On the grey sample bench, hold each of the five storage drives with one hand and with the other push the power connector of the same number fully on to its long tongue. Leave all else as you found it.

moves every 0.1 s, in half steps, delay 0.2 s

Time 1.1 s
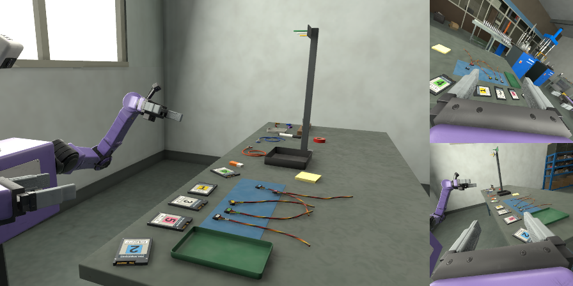C514 R425561404563507578578496438094e313582340 L463544536573507433439464430094e374605597

hold
R500496500 L500496500
R500486500e500486500 L500486500e500486500
R500470500e500470500 L500470500e500470500
R500454500e500454500 L500454500e500454500
R500440500e502444500 L498440500e504444501
R500434500e502442500 L500434500e506438501
R500438500e502444500 L500438500e504440501
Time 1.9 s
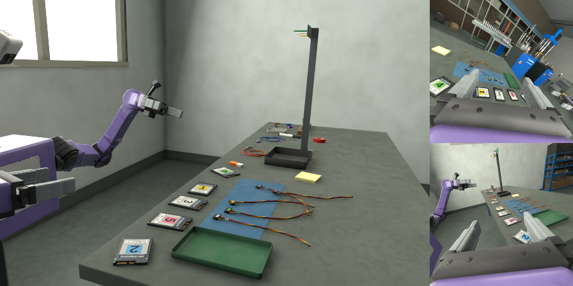C514 R425557404563507578578496438094e313578340 L463540536573507432439464430094e375601598

R500448500e500448500 L500446500e500448500
R500452500e500450500 L500450500e498450500
R500450500e500450500 L500450500e500450500
R498448500e500450500 L500450500e500450500
R500450500e500450500 L500450500e500450500
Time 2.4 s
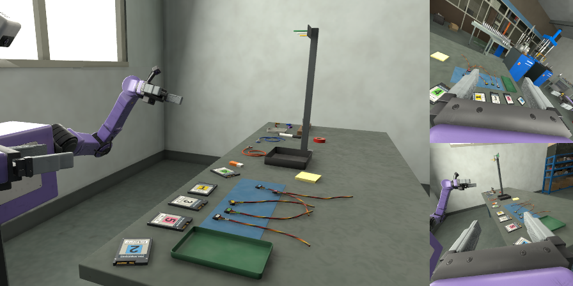C514 R425543404563507578578496438094e314564340 L463526535573507432439464430094e375586598

R500450500e500450500 L500450500e500450500
R500452500e500450500 L500450500e500452500
R500450500e500450500 L500450500e498450500
R500454500e498450500 L500454500e496452499
R500462500e498454500 L500464500e492458499
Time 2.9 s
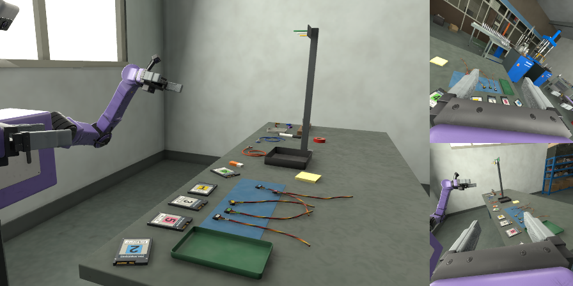C514 R425533404563507578578496438094e314553340 L463516535573507432439464430094e375576598

L500478500
R500490500
R500498500
hold
hold
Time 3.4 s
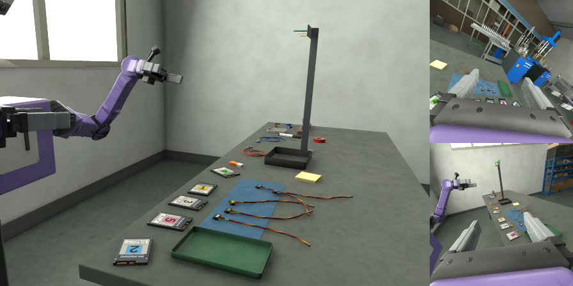C514 R425527404563507578578496438094e313548340 L463510536573507433439464430094e374571598

L517512492504498501460
L536528485508496501460
L566552473516494502470
L584568465520492503500
L597578459524490505500
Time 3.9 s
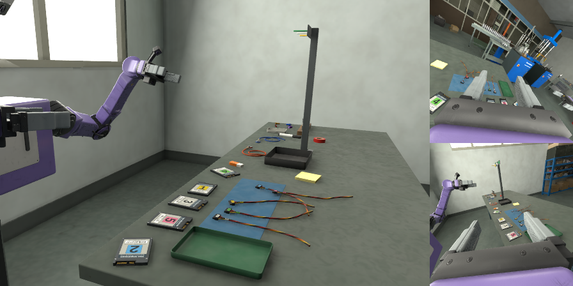C514 R425527404563507578578496438094e313548340 L466513534574509434440466428046e376569598

L599582459524488505500
L599584459524488505500
L598586461524488505500
L597588459523488507500
L596588461525486508500
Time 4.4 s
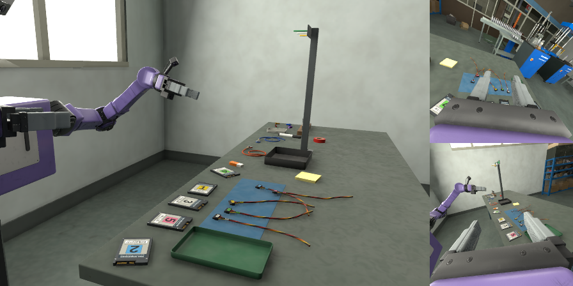C514 R425527404563507578578496437094e313548340 L486529526578522441446477419047e384558598

L596588461525486508500
L594588462523486507500
L590586462523486509500
L588586464521486509500
L586584465521484509500
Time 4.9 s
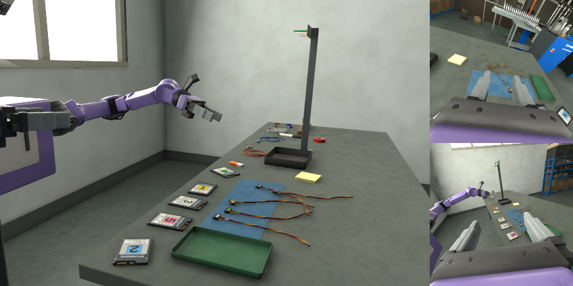C514 R425527404563507578578496437094e313548340 L506547517581536453454489412047e399543593

L586584465521484509500
L584584465521484511500
L584584465521484511500
L581586467521484511500
L581586467521484511500
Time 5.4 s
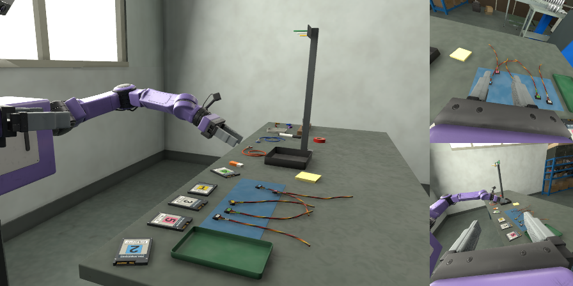C514 R425527404563507578578496437094e313548340 L523564510582547467463498407047e413534582

L581586467519484511500
L579584467519484511500
L567574471515486510500
L552558477513488508500
L530534486507492505500
